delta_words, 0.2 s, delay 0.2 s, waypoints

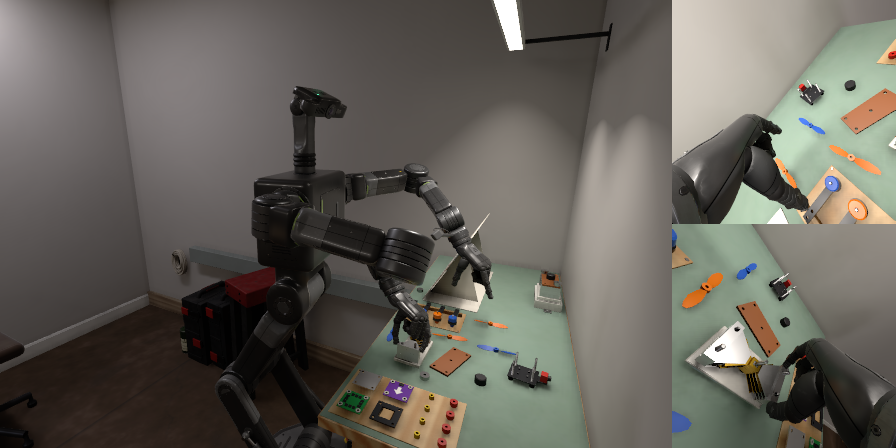R 197 554 851, -14 96 -24, 86 0 -51, 37, tips 15 10 125, 15 81 125, 6 44 66, -10 42 59, -21 40 53. L 416 471 1015, -1 100 0, -67 -1 74, 71, tips 15 12 123, 15 -104 124, 6 -43 74, -10 -40 66, -22 -39 59. Base. Camera 1463, 0 25 97, 100 0 0

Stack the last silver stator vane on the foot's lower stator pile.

R right 0 open 1t500499500i500501500m500500501r500500500l501500501 L right 0 close 22t500483500i500513501m500500500r500500500l500498498 B500500500
